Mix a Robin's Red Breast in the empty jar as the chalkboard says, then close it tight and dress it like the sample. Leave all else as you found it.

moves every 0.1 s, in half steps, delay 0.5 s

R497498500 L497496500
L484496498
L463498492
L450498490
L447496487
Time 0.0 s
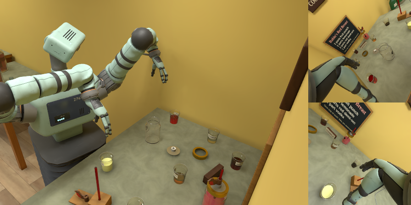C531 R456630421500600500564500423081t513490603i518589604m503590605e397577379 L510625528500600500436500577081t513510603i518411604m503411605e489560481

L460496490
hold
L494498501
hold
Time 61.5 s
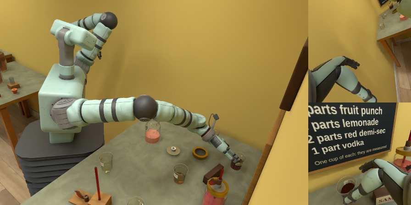C531 R592666431575564516521500402077t513495605i517585606m503584605e496605417 L405625594500600500402500480081t513510603i518411604m503411605e441559561

hold
hold
hold
hold
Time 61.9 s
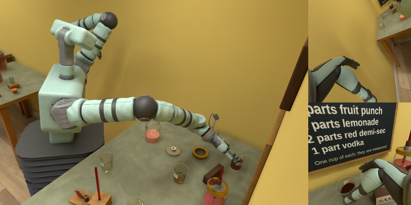C531 R592666431575564516521500402077t513495605i517585606m503584605e496605417 L405625594500600500402500480081t513510603i518411604m503411605e441559561

hold
hold
hold
hold
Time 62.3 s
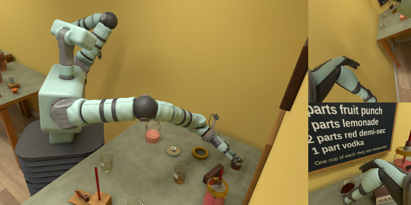C531 R592666431575564516521500402077t513495605i517585606m503584605e496605417 L405625594500600500402500480081t513510603i518411604m503411605e441559561

hold
hold
hold
R500500500t500499500i500501500
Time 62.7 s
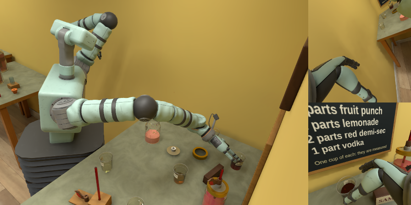C531 R592666431575564516521500402077t513495605i517585606m503584605e496605417 L405625594500600500402500480081t513510603i518411604m503411605e441559561

R512516501t500504500i500498500m500496500
R525532504i500498500
R532540507501500498500t500504500m500496500
R531540506
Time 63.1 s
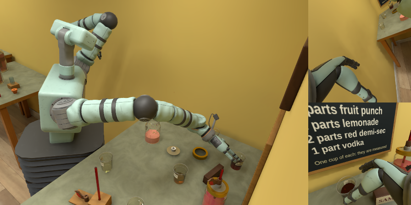C531 R592666431575564516521500402077t513495605i517585606m503584605e496605417 L405625594500600500402500480081t513510603i518411604m503411605e441559561

R524532505
R516524505t499500499i501505499
R506512502m500498500
Ri501505499m500499500
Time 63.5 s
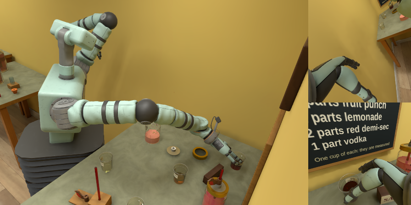C531 R597672432575564516521500402070t513498605i517580607m503581605e498613422 L405625594500600500402500480081t513510603i518411604m503411605e441560561

Ri500500499
Rm500501500
hold
Rt500499500
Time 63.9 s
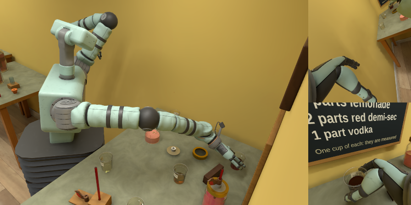C531 R602678433576563516521500402069t513499605i518582606m503580605e498623427 L405625595500600500402500480081t513510603i518411604m503411605e440559561

R497496500t500504501i500499501m500498500
R497494500t500500499i500498500m500500499
Rt500501500i500498500m500499500
Rt500504500i500496500m500499500
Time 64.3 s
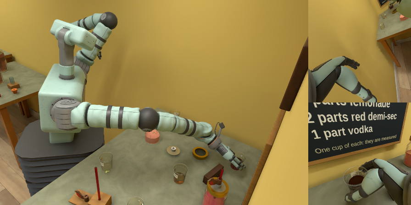C531 R602678433576563516521500402069t512499605i518582606m503579605e498623427 L405625594500600500402500480081t513510603i518411604m503411605e441559561

Rt500499499i500499499m500501500
Rt500498500
hold
Rt500503500i500498500m500497500
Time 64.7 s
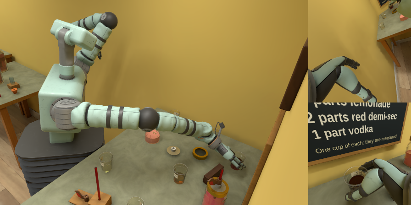C531 R602678433576563516521500402067t513500605i518580606m504579605e498623427 L405625595500600500402500480081t513510603i518411604m503411605e441559561

Rt500510500i500492500m500491500
Rt500511500i500487500m500488500
Rt500511500i500487500m500488500
Rt500501500i500498500m500499500
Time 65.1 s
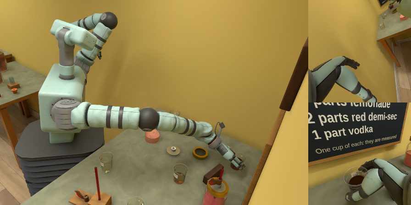C531 R602678433576563516521500402067t512499605i518579605m503580605e498623427 L405625595500600500402500480081t513510603i518411604m503411605e441559561

Rt500505500i500498500m500499500
Rt500508500i500497500
hold
Rt501508499i500494499m500496499
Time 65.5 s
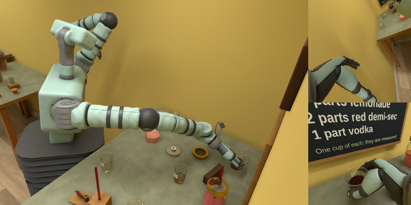C531 R602678433576563516521500402047t513509605i518568605m504569605e498623427 L405625595500600500402500480081t513510603i518411604m503411605e441559561

hold
Ri500493500
Ri500494500
Rm500497500
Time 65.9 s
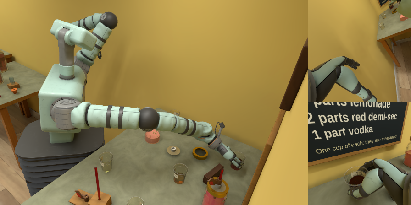C531 R602678433576563516521500402045t512511605i518568605m504569605e498623427 L405625595500600500402500480081t513510603i518411604m503411605e441559561

hold
hold
R493476502
R487452508500502500500
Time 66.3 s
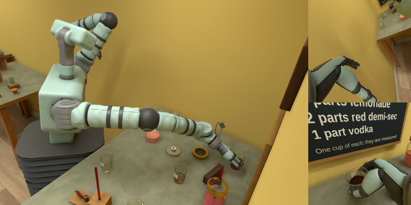C531 R602678433576563516521500402044t513511605i518567605m503568605e498623427 L405625594500600500402500480081t513510603i518411604m503411605e441559561

R470436523
R454430538500502500500
R444428548
R439430551502502501500
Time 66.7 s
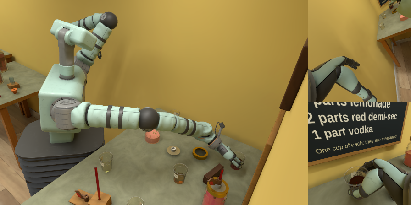C531 R602676433576563516521500402044t513511604i518566605m503568605e498622427 L405625594500600500402500480081t513510603i518411604m503411605e441560561

R433436552
R429442554499504502500
R427444553
R425448553
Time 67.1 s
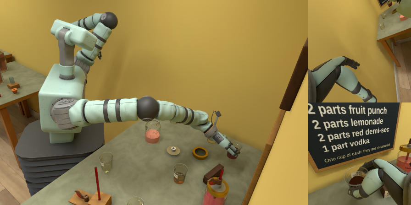C531 R593662441576563515520500402044t513511604i518566605m503568605e496605425 L405625594500600500402500480081t513510603i518411604m503411605e441559561

R421452551500502503500
R419454551502504504500
R414460550504504505500
R414464548502502507500
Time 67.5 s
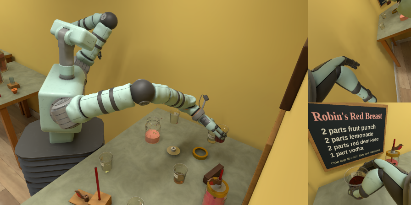C531 R578650452576563514518500402044t513511604i518566605m503568605e491590427 L405625595500600500402500480081t513510603i518411604m503411605e441560561

R412468546504502508500
R409474544506504509500
R407480543506504512500
R404484540505504514500
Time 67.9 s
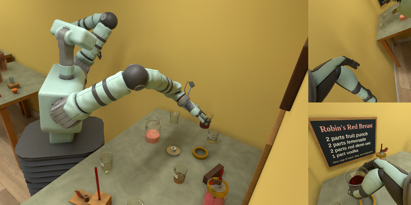C531 R561640463576564513516502401044t513511604i518566605m503568605e485578430 L405625595500600500402500480081t513510603i518411604m503411605e441560561

R402490536506502515500
R402496534508502516500
R403504529508504516500
R402512524508504519500
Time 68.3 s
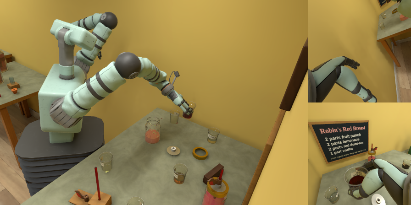C531 R541635473572568514514506401044t513511604i518566605m503568605e478570433 L405625595500600500402500480081t513510603i518411604m503411605e441560561

R403522519510502523500
R406528514513502525500
R416538504516502532500
R431542495518502536500
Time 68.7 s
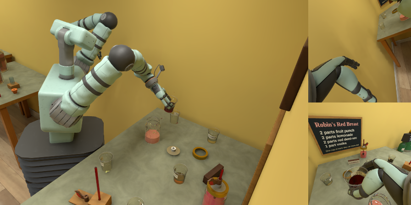C531 R520635481565575516511512401044t513511604i518566605m503568605e473565436 L405625595500600500402500480081t513510603i518411604m503411605e441560561

R460536490517500533500
R487524488515500526500
R496512492508500516500
R498502496502500507500
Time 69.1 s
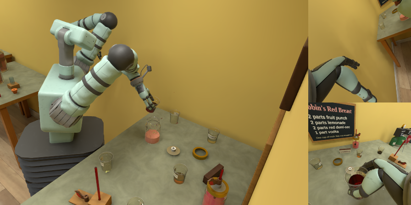C531 R500642484550583522506522403044t513511604i518566605m503568605e475567434 L404625595500600500402500480081t513510603i518411604m503411605e441560561

hold
hold
hold
hold
